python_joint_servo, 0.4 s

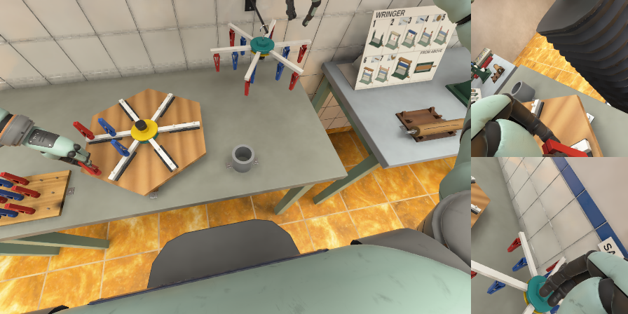R joints 78 69 -47 85 117 -86 24, 580 -265 352, 0 0 -100, 82 57 0, 26, tips 13 20 105, 18 59 105, 3 59 105. L joints 25 65 -12 104 143 -112 -35, 382 311 162, 0 -2 -100, 21 98 -2, 1, tips 13 -30 104, 13 -49 105, 6 -38 53. Torso joints 279. Base. Camera 107 -13 588, 47 -11 -88, -19 -98 2
right.servo_j([1.360, 1.199, -0.814, 1.479, 2.038, -1.499, 0.417])
right.gripper.move(0.026)
right.move_thumb(0.013, 0.020, 0.105)
right.move_index(0.018, 0.059, 0.105)
right.move_middle(0.003, 0.059, 0.105)
left.servo_j([0.429, 1.141, -0.204, 1.814, 2.498, -1.958, -0.615])
left.gripper.move(0.001)
left.move_thumb(0.013, -0.030, 0.104)
left.move_index(0.013, -0.049, 0.105)
left.move_middle(0.006, -0.038, 0.053)
torso.move(0.279)
base.move(0.000, 0.000, 0.000)

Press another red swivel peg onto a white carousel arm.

right.servo_j([1.359, 1.200, -0.814, 1.481, 2.039, -1.499, 0.417])
left.servo_j([0.583, 1.107, -0.355, 1.798, 2.612, -2.092, -0.661])
left.gripper.move(0.000)
left.move_thumb(0.014, -0.043, 0.100)
left.move_index(0.015, -0.037, 0.100)
